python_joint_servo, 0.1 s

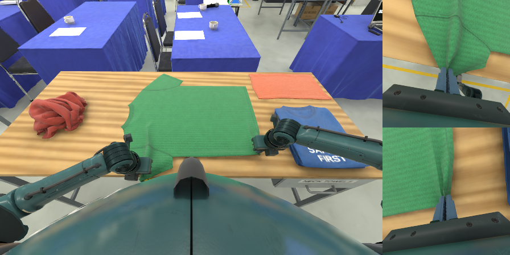R joints 50 60 -82 106 49 -62 55, 429 -286 836, 25 -1 -97, 1 -100 1, 4. L joints 18 46 -54 124 30 -86 60, 334 187 842, 22 0 -98, -1 -100 0, 4. Torso joints 483. Base. Head 0 52. Camera 105 0 1404, 62 0 -79, 0 -100 0
right.servo_j([0.865, 1.041, -1.431, 1.853, 0.857, -1.078, 0.957])
right.gripper.move(0.004)
left.servo_j([0.308, 0.812, -0.951, 2.160, 0.518, -1.502, 1.051])
left.gripper.move(0.004)
torso.move(0.483)
base.move(0.000, 0.000, 0.000)
head.move(0.001, 0.907)

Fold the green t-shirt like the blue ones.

right.servo_j([0.867, 1.063, -1.430, 1.893, 0.912, -1.125, 0.945])
right.gripper.move(0.003)
left.servo_j([0.305, 0.813, -0.948, 2.206, 0.567, -1.578, 1.069])
left.gripper.move(0.003)
head.move(0.002, 0.907)
